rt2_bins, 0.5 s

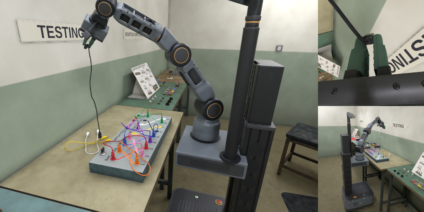R 578 214 500, 66 -20 -72, 69 53 49, 11. Base. Camera 35 958 532, 27 -90 -34, -96 -29 2

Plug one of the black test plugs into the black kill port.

0 129 116 129 133 129 124 255 128 128 128
